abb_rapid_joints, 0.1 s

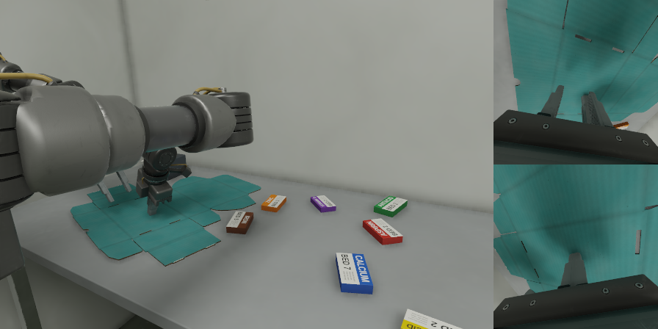R joints 86 13 -96 88 -59 -8 6, 567 11 16, 17 37 -91, -35 -84 -41, 0. L joints 105 24 -115 107 -50 1 62, 536 96 70, 16 -29 -94, 91 -32 25, 45. Torso joints 634. Base. Camera -77 -608 403, 86 42 -29, 43 -90 -4
T_ROB_R: MoveAbsJ [85.5,12.7,-96.0,88.3,-58.8,-7.7,5.8], vmax, fine, tool0;
T_ROB_R: g_MoveTo 0.0;
T_ROB_L: MoveAbsJ [105.2,23.8,-115.0,107.4,-49.9,0.8,62.4], vmax, fine, tool0;
T_ROB_L: g_MoveTo 45.1;
Set_torso [634.4];
Set_base [0.0,0.0,0.0];

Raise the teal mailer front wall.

T_ROB_R: MoveAbsJ [85.0,12.4,-96.4,87.6,-58.6,-7.4,5.2], vmax, fine, tool0;
T_ROB_R: g_MoveTo 1.0;
T_ROB_L: MoveAbsJ [102.6,24.5,-115.4,107.0,-47.4,-4.4,60.8], vmax, fine, tool0;
Set_base [0.1,0.0,0.0];
